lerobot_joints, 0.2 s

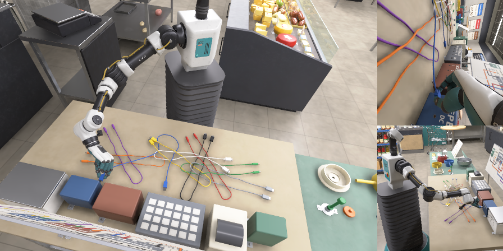R joints 12 62 68 102 -47 -112, 502 -617 52, 61 -35 -71, 50 87 0, 3, tips 15 35 124, 16 62 125, 7 45 63, -10 43 56, -22 42 50. Torso joints 328. Base. Camera 1012 -443 910, -60 26 -75, 32 94 7
{"j1.pos": 11.8, "j2.pos": 61.8, "j3.pos": 68.4, "j4.pos": 101.9, "j5.pos": -46.6, "j6.pos": -112.4, "grip.pos": 3, "thumb_x.pos": 15.2, "thumb_y.pos": 35.3, "thumb_z.pos": 123.7, "index_x.pos": 15.8, "index_y.pos": 61.9, "index_z.pos": 125.2, "middle_x.pos": 6.9, "middle_y.pos": 45.1, "middle_z.pos": 62.8, "ring_x.pos": -10.4, "ring_y.pos": 43.4, "ring_z.pos": 55.7, "little_x.pos": -22.3, "little_y.pos": 41.9, "little_z.pos": 50.4, "t1.pos": 327.5, "forward.pos": 0.0, "left.pos": 0.0, "turn_left.pos": 0.0}

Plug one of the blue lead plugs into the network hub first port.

{"j1.pos": 14.8, "j2.pos": 60.2, "j3.pos": 66.0, "j4.pos": 99.8, "j5.pos": -48.6, "j6.pos": -113.1, "grip.pos": 0, "thumb_x.pos": 16.2, "thumb_y.pos": 47.2, "thumb_z.pos": 119.8, "index_x.pos": 17.8, "index_y.pos": 48.4, "index_z.pos": 120.5, "middle_x.pos": 6.8, "middle_y.pos": 45.2, "middle_z.pos": 62.8, "ring_x.pos": -10.5, "ring_y.pos": 43.6, "ring_z.pos": 55.6, "little_x.pos": -22.0, "little_y.pos": 41.9, "little_z.pos": 50.3, "t1.pos": 327.5, "forward.pos": 0.0, "left.pos": 0.0, "turn_left.pos": 0.0}
